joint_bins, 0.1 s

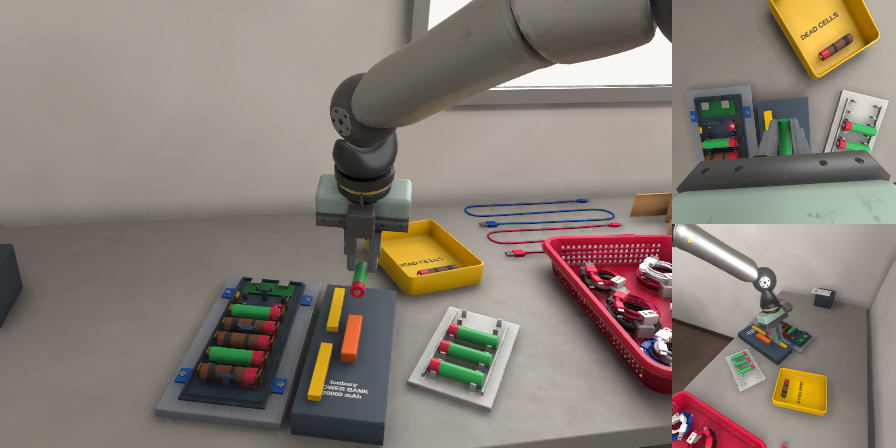R joints 18 45 -40 87 19 49 49, 442 -455 916, -8 -24 -97, -96 30 0, 16. Torso joints 488. Camera 604 216 1301, -17 -89 -43, -98 17 3

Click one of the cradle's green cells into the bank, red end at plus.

132 127 134 125 127 126 114 1 128
